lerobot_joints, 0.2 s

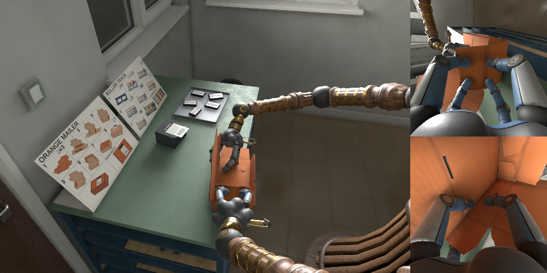R joints 52 59 -85 85 109 -56 -22, 770 -99 853, 16 84 -52, 73 26 64, 39, tips 0 -27 176, 31 0 179, 0 32 179, -31 2 179. L joints 48 107 -130 103 18 33 105, 678 113 926, 10 -86 -51, -75 28 -61, 60, tips 0 40 179, 39 0 178, 0 -40 178, -39 0 179. Torso joints 259. Base. Camera 616 713 1783, 20 -72 -67, -97 -25 -2
{"right_j1.pos": 52.0, "right_j2.pos": 59.4, "right_j3.pos": -85.2, "right_j4.pos": 85.1, "right_j5.pos": 109.1, "right_j6.pos": -56.2, "right_j7.pos": -21.8, "right_grip.pos": 20, "right_thumb_x.pos": 0.0, "right_thumb_y.pos": -26.9, "right_thumb_z.pos": 176.4, "right_index_x.pos": 31.2, "right_index_y.pos": -0.5, "right_index_z.pos": 178.7, "right_middle_x.pos": -0.2, "right_middle_y.pos": 31.8, "right_middle_z.pos": 178.9, "right_ring_x.pos": -31.4, "right_ring_y.pos": 2.1, "right_ring_z.pos": 178.6, "left_j1.pos": 48.1, "left_j2.pos": 106.9, "left_j3.pos": -130.0, "left_j4.pos": 102.9, "left_j5.pos": 18.0, "left_j6.pos": 33.2, "left_j7.pos": 104.6, "left_grip.pos": 31, "left_thumb_x.pos": 0.0, "left_thumb_y.pos": 39.7, "left_thumb_z.pos": 178.9, "left_index_x.pos": 39.4, "left_index_y.pos": 0.1, "left_index_z.pos": 178.5, "left_middle_x.pos": -0.2, "left_middle_y.pos": -39.5, "left_middle_z.pos": 178.4, "left_ring_x.pos": -39.5, "left_ring_y.pos": -0.3, "left_ring_z.pos": 178.7, "t1.pos": 258.7, "forward.pos": 0.0, "left.pos": 0.0, "turn_left.pos": 0.0}

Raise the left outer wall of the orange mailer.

{"right_j1.pos": 52.1, "right_j2.pos": 58.3, "right_j3.pos": -85.0, "right_j4.pos": 84.5, "right_j5.pos": 109.5, "right_j6.pos": -56.2, "right_j7.pos": -23.8, "right_grip.pos": 23, "right_thumb_x.pos": 0.0, "right_thumb_y.pos": -32.4, "right_thumb_z.pos": 178.3, "right_index_x.pos": 31.1, "right_index_y.pos": -0.5, "right_index_z.pos": 178.7, "right_middle_x.pos": 0.0, "right_middle_y.pos": 31.1, "right_middle_z.pos": 178.7, "right_ring_x.pos": -30.9, "right_ring_y.pos": 0.2, "right_ring_z.pos": 178.7, "left_j1.pos": 48.0, "left_j2.pos": 106.8, "left_j3.pos": -130.0, "left_j4.pos": 102.9, "left_j5.pos": 18.0, "left_j6.pos": 33.1, "left_j7.pos": 104.6, "left_grip.pos": 31, "left_thumb_x.pos": 0.0, "left_thumb_y.pos": 38.9, "left_thumb_z.pos": 179.0, "left_index_x.pos": 39.8, "left_index_y.pos": 0.2, "left_index_z.pos": 178.6, "left_middle_x.pos": 0.0, "left_middle_y.pos": -40.7, "left_middle_z.pos": 179.3, "left_ring_x.pos": -39.0, "left_ring_y.pos": -0.3, "left_ring_z.pos": 178.7, "t1.pos": 258.2, "forward.pos": 0.0, "left.pos": 0.0, "turn_left.pos": 0.0}
